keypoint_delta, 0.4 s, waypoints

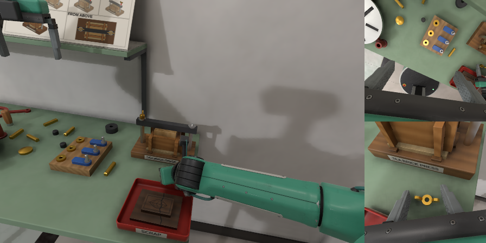R 9 480 477, -23 68 69, 94 -1 33, 56. L -377 129 509, 0 100 0, 99 0 17, 110. Camera 503, 5 50 86, 100 -10 0

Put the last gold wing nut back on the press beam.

R500478501501504496501502498
